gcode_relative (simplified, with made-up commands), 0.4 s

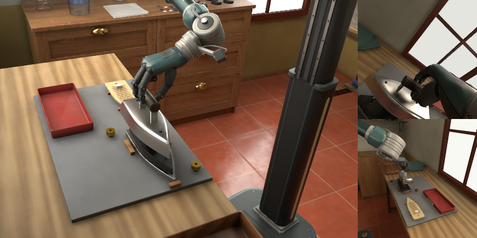R 511 -61 188, 33 -6 -94, 93 -17 34, 21, tips 15 29 124, 24 66 125, 6 66 125, -10 42 56, -22 42 51. Base. Camera 946 622 669, -51 -66 -55, -81 59 5

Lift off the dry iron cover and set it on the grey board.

G91 G1 X78.3 Y-23.4 Z-0.7 A-0.4 B-0.1 C0.0 S6.7
